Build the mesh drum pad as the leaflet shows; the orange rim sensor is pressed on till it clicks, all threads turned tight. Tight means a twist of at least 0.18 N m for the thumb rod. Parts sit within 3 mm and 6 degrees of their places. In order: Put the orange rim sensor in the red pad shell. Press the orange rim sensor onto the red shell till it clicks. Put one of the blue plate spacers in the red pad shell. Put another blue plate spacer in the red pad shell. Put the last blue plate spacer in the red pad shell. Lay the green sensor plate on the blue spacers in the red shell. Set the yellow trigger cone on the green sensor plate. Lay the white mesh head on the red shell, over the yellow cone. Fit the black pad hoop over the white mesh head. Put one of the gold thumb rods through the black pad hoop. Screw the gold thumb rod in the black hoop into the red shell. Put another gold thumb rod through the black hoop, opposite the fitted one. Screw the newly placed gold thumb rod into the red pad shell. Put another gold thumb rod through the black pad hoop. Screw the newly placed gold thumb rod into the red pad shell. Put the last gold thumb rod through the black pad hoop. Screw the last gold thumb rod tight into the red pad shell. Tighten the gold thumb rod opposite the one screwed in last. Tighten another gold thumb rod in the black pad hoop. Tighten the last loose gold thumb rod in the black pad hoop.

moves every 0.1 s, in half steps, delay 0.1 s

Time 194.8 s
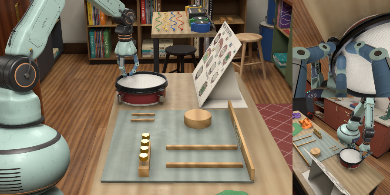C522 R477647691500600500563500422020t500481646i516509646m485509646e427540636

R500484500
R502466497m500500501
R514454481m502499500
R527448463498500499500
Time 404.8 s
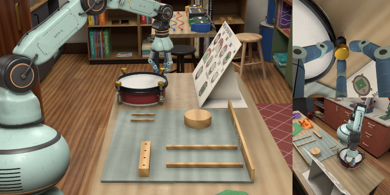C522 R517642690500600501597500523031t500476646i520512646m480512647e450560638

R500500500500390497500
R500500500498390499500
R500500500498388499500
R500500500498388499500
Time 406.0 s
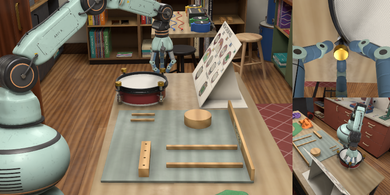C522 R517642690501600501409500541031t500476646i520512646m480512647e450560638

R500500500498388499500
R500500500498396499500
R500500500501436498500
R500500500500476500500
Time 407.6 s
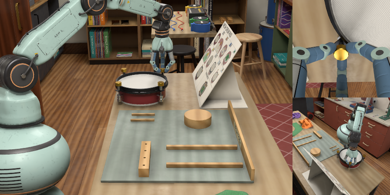C522 R517643690500600501423499563019t500482645i516508645m485510646e451560638

R498498499500612503500
R501498498500612503500t500513494i484492491m516488490
R501498498500612503500t500515493i482490490m518486488
R498498499502612501500t500516492i479489487m520485486
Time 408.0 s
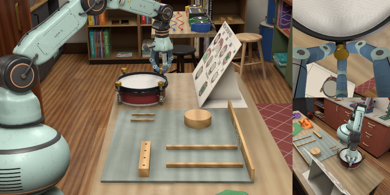C522 R517643690500600501494499600020t500482645i516508645m485510646e450560638

R498498499502612501500
R498498499500612503500
R498498499500610503500
R500498497500612503500
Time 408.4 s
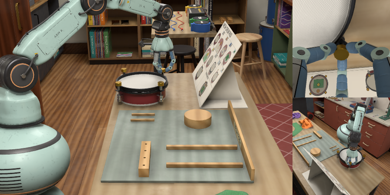C522 R517643690500600501570499572019t500482645i516508645m486510646e450560638

R498498499502610501500
R498498499502612501500i478490487m518483486
R498498499502610501500
R500498500500588503500i477492487m517482487
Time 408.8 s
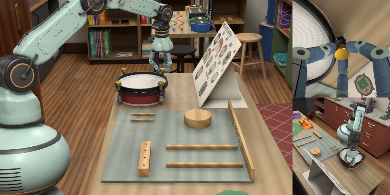C522 R517643690501600501600499498019t500482645i517507645m487511645e450560638

R500498500502566501500
R500498500500544500500i476494487m515480487
R500500500500496500500
Ri475496487m514479487
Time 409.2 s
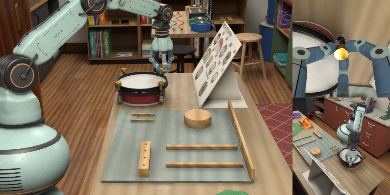C522 R517643690500600501591500458019t500482645i517505645m488512645e451560638

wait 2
Ri476496487m515479487
R498500499500502500500
R498500499500526500500i475496487m515478487
R498500499500554500500
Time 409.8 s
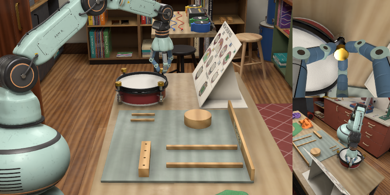C522 R517643690500600501594500466019t500482645i516506645m486511645e451560638

R498500499500548500500t501516492i475497487m514477487
hold
hold
R498500499500500500500t501514493i478497489m512479489
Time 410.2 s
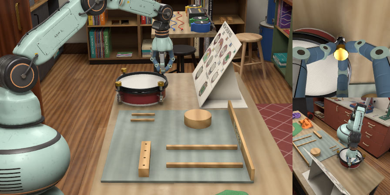C522 R517643690501600501582500442019t500482645i516506645m486511645e450560638

R498500499500496500500t500506497i491498496m506493496
R498500499500490500500t500499500i501500500m499500500
R498500499500484500500t500497500i502502500m498501500
Ri502502500m498501500
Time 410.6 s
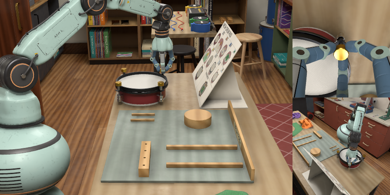C522 R517643690501600501584500446021t500481646i518506645m486512645e450560638

hold
Rm499500500
hold
R500496500
R500482500
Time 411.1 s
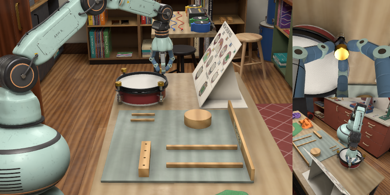C522 R517643690501600501586500450026t500479646i520508645m484513645e450560638

R500466497500498500500
R498458479500490500500
R499460454499480502500t500499501i500501501m497500501
R496472428499474502500t500498501i501502501m496499501
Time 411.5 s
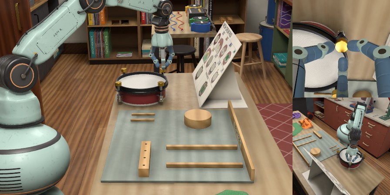C522 R517637688501600501588500453026t500479646i520508645m484513645e449557636

R493486408500470500500i501503501
R491492397500470500500
R491496397497472500500t500499500m498500500
R493500398497470500500
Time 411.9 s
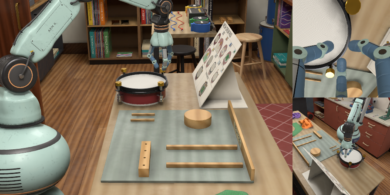C522 R516633670500600501596500472030t500477646i520511646m481512646e445545627

R493504405497470500500
R492508427497474500500
R496512455499482502500
R500508480499490502500
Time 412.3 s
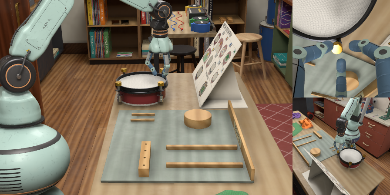C522 R514634650500600500600500493031t500476646i521511646m479512646e441538619

hold
hold
hold
R498518499500500497500
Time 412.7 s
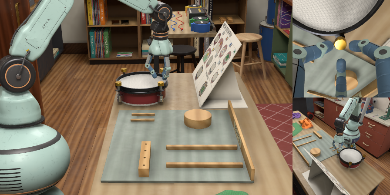C522 R514635648499600500600501498031t500476646i521511646m479512646e442537618

R497536498501500496500
R497538498
R498532499i500501500
R500518500
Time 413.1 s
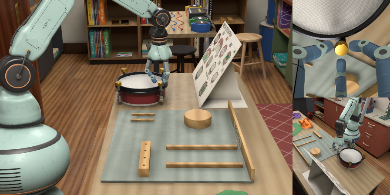C522 R514640647501600500600499498031t500476646i521511646m479512646e442538618

hold
hold
hold
R501500498500498500500
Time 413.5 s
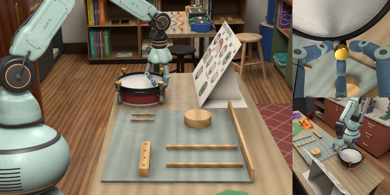C522 R514643648501600500600499498031t500476646i520512646m479512646e443539619

R501500498500488500500
R500500500500450500500
R500500500498412499500
R500500500498394499500
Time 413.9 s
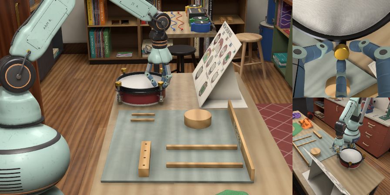C522 R514643647501600501597499523031t500476646i520512646m479512646e443539619

R500498500498392499500
R500498500498392499500
R500500500498390499500
R500500500498392499500
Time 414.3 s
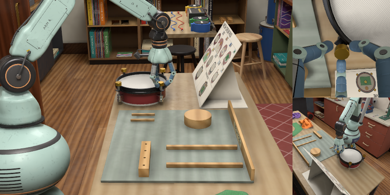C522 R514643647501600501550499586031t500476646i520512646m479512646e443539619

R500500500498392499500
R500500500498392499500
R500500500498394499500
R500500500498392499500
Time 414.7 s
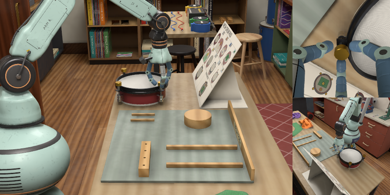C522 R514643647501600501472499596031t500476646i520512646m479512646e443539618

R500500500498390499500
R500500500498394499500
R500500500498390499500
R500500500498392499500
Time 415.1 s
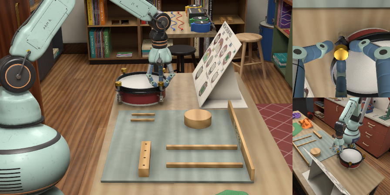C522 R514643647501600501411500545031t500476646i520512646m479512646e443539618

R500500500498400499500
R499500502498436499500
hold
R500500500500496500500
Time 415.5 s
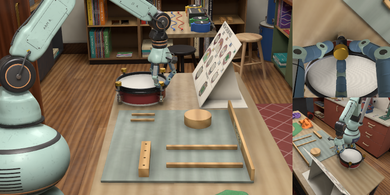C522 R514643648501600500401501489031t500476646i520512646m479512646e443539619

hold
hold
R500502500500504500500t500505500i496498500m504498500
R500504500500514500500
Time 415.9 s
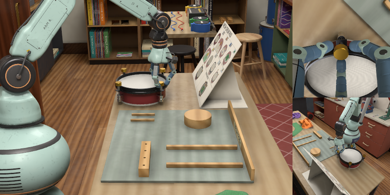C522 R514643647501600501401501489031t500476646i520512646m479512646e443539619

R500502500500550500500i496498500m504498500
R500500500502588501500t500501500i500499500m500499500
R500500500502606501500t500505498i494496497m506496497
R500500500502610501500t500512494i485491492m515491492
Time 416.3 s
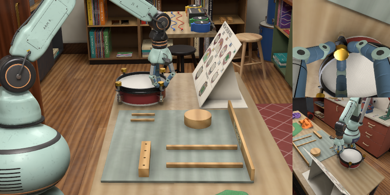C522 R514643648501600501406500534024t500480647i518510647m482510647e443539619

R500500500502612501500t500518490i477487485m523487485
R500500500502612501500i479489487m521487487
R500498500502612501500
R500498500502612501500t500516492
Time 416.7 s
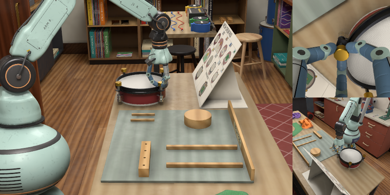C522 R514643648501600501461500592019t500483645i516508645m485510645e443539619

R500498500502612501500
R500498500502610501500
R500498500502608501500
R500498500502612501500
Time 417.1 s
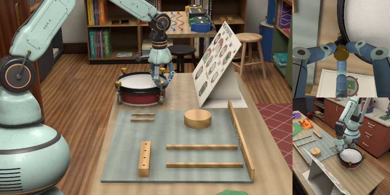C522 R514643648501600501542499591019t500483645i516508645m485510645e443539619

R500498500502612501500
R500498500502612501500
R500498500502612501500
R500498500502610501500
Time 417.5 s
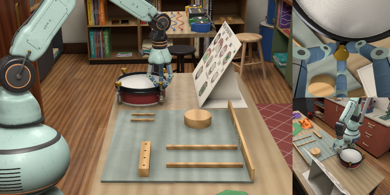C522 R514643648501600500595499531019t500483645i516508645m485510645e443539619

R501498498503612500500
R501498498503606500500
R500498500502590501500i478491487m519487488
R500498500502568501500
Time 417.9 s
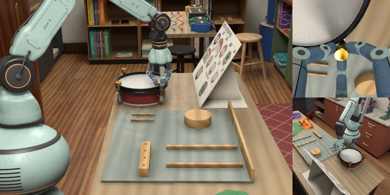C522 R514643648501600501589500453019t500483645i516508645m485509645e443539619

R500498500500556500500
R500498497500556500500
R500498497500554500500
R498498499502554501500
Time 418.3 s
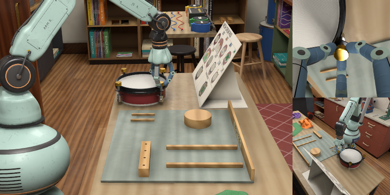C522 R514643648501600500560500420019t500482645i516508645m485509645e443539619

R498498499503554500500
R500498497501554498500
R500498500500554500500
R500498500500554500500
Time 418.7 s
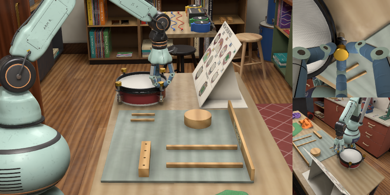C522 R514643648501600501524500403019t500482645i516508645m485509645e443539619

R498498499502554501500
R498498499502556501500
R498498499500554500500
R498498499500554500500
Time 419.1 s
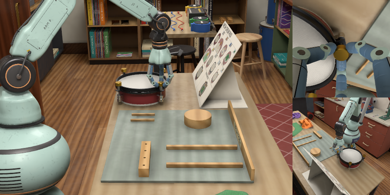C522 R514643648501600501483501401019t500482645i516508645m485509645e443539619

R498498499500554500500
R498498499500554500500
R498498499502554501500
R498498499502554501500m518487488
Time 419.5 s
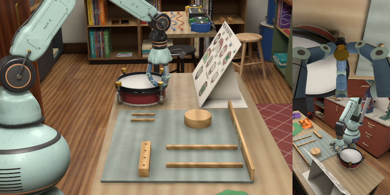C522 R514643648501600500445501416019t500482645i516508645m485509645e443539619

R500498500500554500500
R500498500500552500500
R498498499500532500500
hold
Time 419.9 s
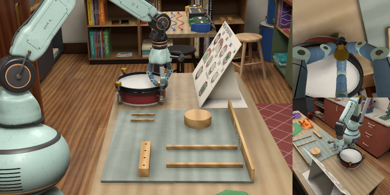C522 R514643648501600501418501443019t500482645i516508645m485509645e443539619

hold
R500498500500498500500t500513494i483493491m514489492
R500498500500488500500t500504498i494498497m505496497
R498498499500452500500t500499500i501500500m499500500
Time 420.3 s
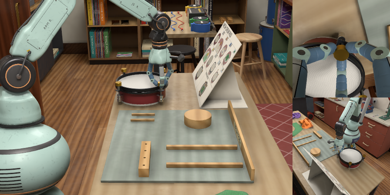C522 R514643648501600500418501443019t500482646i516508645m485509645e443539619

R498498499498414499500t500497500i503501500m498502500
R500498500498396499500m499502500
R500498500498394499500
R500500500498394499500
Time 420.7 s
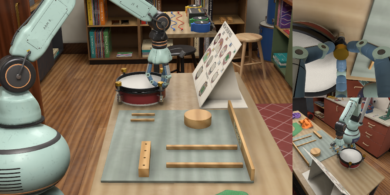C522 R514643648501600500467501405025t500479646i518509645m483511645e443539619

R500500500498400499500t500499500i501501500m499501500
R500500500500436500500
R500500500500478500500t500498501i501502501m498501501
Ri501502501
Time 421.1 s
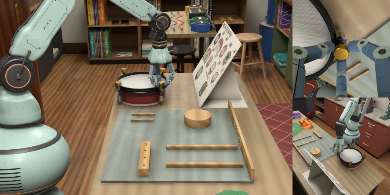C522 R514643648501600501524500403027t500478646i519510645m482511646e443539619

Rm498501501
Rt500505500i497499500m503498500
R500500500500504500500i496498500
R500500500500512500500m504497500
R500500500502540501500t500501500i499500500m500499500
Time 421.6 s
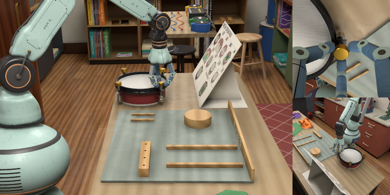C522 R514643648501600500523500403025t500480647i518510646m482511646e443539619

R501500498502564501500t500507497i493496496m507495496
R501500498500548500500t500513494i485492492m515491492
Rt500514493i484492491m515491491
Rt500516492i482491490m517489490
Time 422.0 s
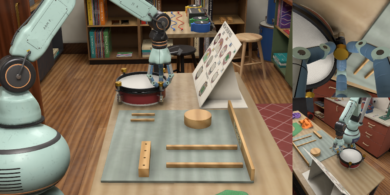C522 R514643648501600501491501400021t500481647i517508646m485510646e443539619

Rt500517491i479490488m518487488
R501500498500506500500t500518490i478490487m519486487
R501498498500534500500
R501498498502560501500
